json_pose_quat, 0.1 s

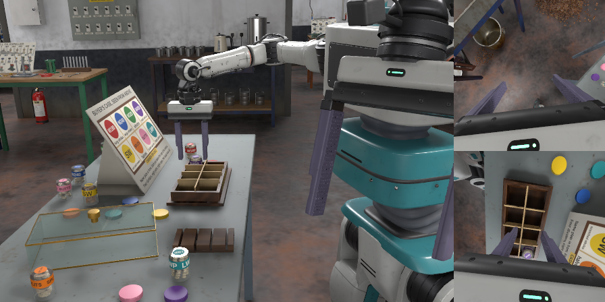R 384 -489 106, 0 0 -100, 94 -35 0, 64. L 366 424 321, 26 15 -95, 50 -87 0, 128. Base. Camera 615 782 539, -24 -92 -31, -96 27 -3
{"right": {"position": [0.384, -0.489, 0.106], "rotation": [0.002, 0.822, 0.570, -0.001], "gripper": 0.064}, "left": {"position": [0.366, 0.424, 0.321], "rotation": [0.040, -0.955, -0.254, -0.145], "gripper": 0.128}, "base": [0.000, 0.000, 0.000]}

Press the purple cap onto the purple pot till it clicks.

{"right": {"position": [0.398, -0.436, 0.107], "rotation": [0.001, 0.820, 0.573, -0.001]}}
